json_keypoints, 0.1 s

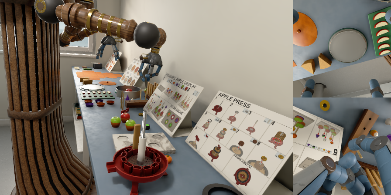R 562 85 219, -10 6 -99, -1 100 6, 0, tips 0 34 119, 30 0 179, 0 30 179, 18 0 148. L 217 602 287, 0 0 -100, 71 -71 0, 195, tips 0 110 179, 110 0 179, 0 -110 179, -110 0 179. Base. Camera 495 -1229 479, 5 96 -28, 100 -2 9
{"right": {"points": [574.1, 77.8, 337.7, 561.9, 75.5, 217.9, 561.7, 95.4, 219.2], "thumb": [0.0, 34.0, 119.4], "index": [29.8, 0.0, 179.0], "middle": [0.1, 29.6, 178.8], "ring": [17.8, 0.2, 147.7]}, "left": {"points": [216.1, 601.7, 406.5, 292.6, 525.4, 286.8, 140.4, 677.9, 286.3], "thumb": [0.0, 109.8, 178.8], "index": [109.8, 0.0, 178.8], "middle": [0.0, -109.8, 178.8], "ring": [-109.8, 0.0, 178.8]}, "base": [0.0, 0.0, 0.000]}

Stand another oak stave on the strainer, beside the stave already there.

{"right": {"points": [583.1, 127.3, 333.1, 571.2, 128.2, 213.3, 573.1, 148.0, 214.9], "thumb": [0.0, 33.6, 119.9], "index": [30.1, 0.1, 179.5], "middle": [0.0, 29.9, 179.1], "ring": [18.4, 0.2, 146.3]}, "left": {"points": [216.2, 601.7, 406.4, 292.6, 525.2, 286.7, 140.5, 677.7, 286.0]}, "base": [0.0, -0.1, 0.000]}
